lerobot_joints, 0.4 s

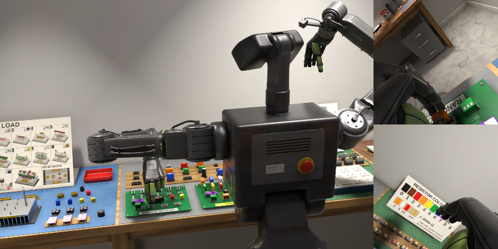R joints 132 58 -81 100 -85 102 -138, 424 -283 469, 0 0 -100, 100 0 0, 96, tips 15 -12 123, 21 106 124, 4 106 125, -13 107 122, -28 104 102. L joints 73 65 -89 100 104 -109 -143, 316 364 51, -5 -1 -100, 100 1 -5, 10, tips 15 -34 124, 23 -59 125, 6 -59 125, -10 -43 56, -22 -41 51. Torso joints 450. Base. Camera -997 371 753, 94 -11 -31, -13 -99 -5
{"right_j1.pos": 131.6, "right_j2.pos": 57.9, "right_j3.pos": -81.1, "right_j4.pos": 99.7, "right_j5.pos": -85.2, "right_j6.pos": 102.1, "right_j7.pos": -137.5, "right_grip.pos": 100, "right_thumb_x.pos": 15.0, "right_thumb_y.pos": -12.0, "right_thumb_z.pos": 123.1, "right_index_x.pos": 21.1, "right_index_y.pos": 105.6, "right_index_z.pos": 124.2, "right_middle_x.pos": 4.0, "right_middle_y.pos": 106.3, "right_middle_z.pos": 125.3, "right_ring_x.pos": -12.5, "right_ring_y.pos": 106.7, "right_ring_z.pos": 121.6, "right_little_x.pos": -28.1, "right_little_y.pos": 104.4, "right_little_z.pos": 102.2, "left_j1.pos": 72.9, "left_j2.pos": 65.3, "left_j3.pos": -88.6, "left_j4.pos": 99.5, "left_j5.pos": 104.1, "left_j6.pos": -109.4, "left_j7.pos": -142.9, "left_grip.pos": 10, "left_thumb_x.pos": 14.7, "left_thumb_y.pos": -34.2, "left_thumb_z.pos": 123.6, "left_index_x.pos": 23.2, "left_index_y.pos": -58.9, "left_index_z.pos": 125.2, "left_middle_x.pos": 6.4, "left_middle_y.pos": -58.8, "left_middle_z.pos": 125.1, "left_ring_x.pos": -10.5, "left_ring_y.pos": -42.9, "left_ring_z.pos": 55.9, "left_little_x.pos": -22.0, "left_little_y.pos": -41.5, "left_little_z.pos": 50.8, "t1.pos": 450.0, "forward.pos": 0.0, "left.pos": 0.0, "turn_left.pos": 0.0}

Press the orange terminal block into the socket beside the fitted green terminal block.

{"right_j1.pos": 131.6, "right_j2.pos": 57.9, "right_j3.pos": -81.1, "right_j4.pos": 99.7, "right_j5.pos": -85.2, "right_j6.pos": 102.1, "right_j7.pos": -137.5, "right_grip.pos": 100, "right_thumb_x.pos": 14.9, "right_thumb_y.pos": -12.0, "right_thumb_z.pos": 123.1, "right_index_x.pos": 21.1, "right_index_y.pos": 105.6, "right_index_z.pos": 124.3, "right_middle_x.pos": 3.9, "right_middle_y.pos": 106.3, "right_middle_z.pos": 125.3, "right_ring_x.pos": -12.6, "right_ring_y.pos": 106.7, "right_ring_z.pos": 121.6, "right_little_x.pos": -28.2, "right_little_y.pos": 104.3, "right_little_z.pos": 102.2, "left_j1.pos": 71.2, "left_j2.pos": 64.5, "left_j3.pos": -89.2, "left_j4.pos": 98.4, "left_j5.pos": 102.6, "left_j6.pos": -108.0, "left_j7.pos": -144.2, "left_grip.pos": 0, "left_thumb_x.pos": 17.0, "left_thumb_y.pos": -54.1, "left_thumb_z.pos": 116.2, "left_index_x.pos": 21.9, "left_index_y.pos": -49.5, "left_index_z.pos": 121.9, "left_middle_x.pos": 5.5, "left_middle_y.pos": -49.5, "left_middle_z.pos": 120.9, "left_ring_x.pos": -10.3, "left_ring_y.pos": -42.3, "left_ring_z.pos": 56.1, "left_little_x.pos": -21.5, "left_little_y.pos": -41.0, "left_little_z.pos": 51.6, "t1.pos": 449.9, "forward.pos": 0.0, "left.pos": -0.1, "turn_left.pos": 0.0}
